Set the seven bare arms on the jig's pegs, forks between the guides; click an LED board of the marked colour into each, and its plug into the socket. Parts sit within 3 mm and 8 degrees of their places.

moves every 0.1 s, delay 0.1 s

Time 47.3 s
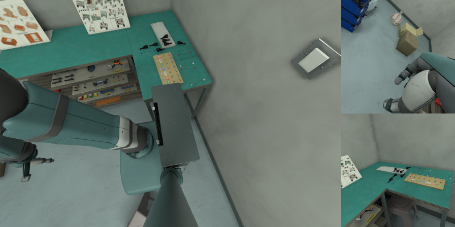C566 R351647250503600501401503484021t515521625i515572625m506543574e434530267 E400566

B471500524
B484501512
R498501501 B491501502
B485501495
R500500500 B470501490
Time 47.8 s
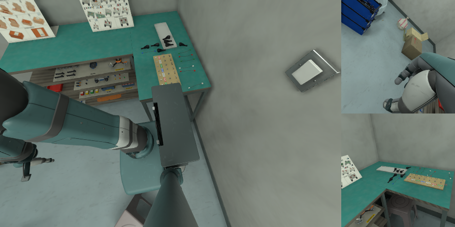C566 R351647250504600501401504484021t515521625i515572625m506543574e438530267 E400566

B456502484
B447502480
B444502480
B448502482
B458502486
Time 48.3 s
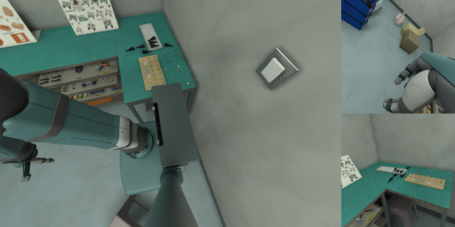C566 R351647250504600501401504484021t515521625i515572625m506543574e434530266 E400566

B473501492
B489501498
B499501497
B501501490
B501501481
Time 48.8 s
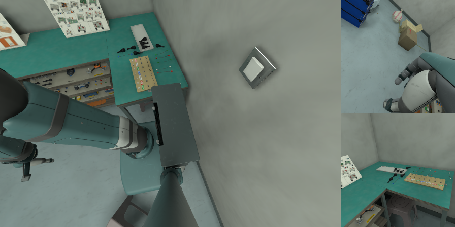C566 R351647250504600501401504484021t515521625i515572625m506543574e438530267 E400566

B500501473
B500501466
B500501459
R500500501 B500501452
R500500501500501500500 B500501446
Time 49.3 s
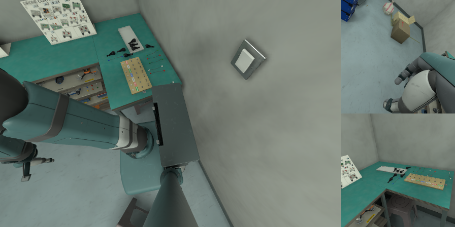C566 R351647250504600501401504484021t515521625i515572625m506543574e437530267 E400566

R500500501 B500501440
B500501435
B500501430
B500501426
B500501422
